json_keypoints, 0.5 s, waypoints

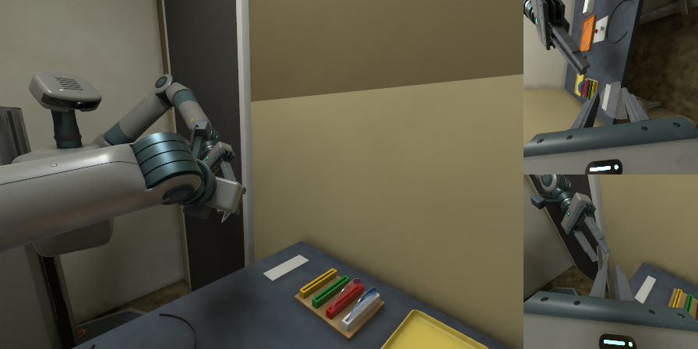R 396 -440 174, 54 68 -49, 70 -69 -19, 16. L 430 -340 140, -2 -77 -64, -45 58 -68, 54. Camera 225 -921 359, 46 86 -23, 88 -47 -1
{"right": {"points": [330.8, -521.8, 232.7, 383.2, -427.4, 177.4, 408.4, -452.2, 170.6]}, "left": {"points": [431.6, -247.9, 216.5, 413.3, -318.8, 114.5, 446.3, -361.6, 165.1]}}

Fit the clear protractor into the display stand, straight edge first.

{"right": {"points": [345.2, -505.0, 205.9, 390.4, -396.6, 175.6, 418.0, -417.0, 165.0]}, "left": {"points": [441.9, -244.7, 239.0, 434.1, -317.3, 137.6, 429.7, -359.8, 192.1]}}
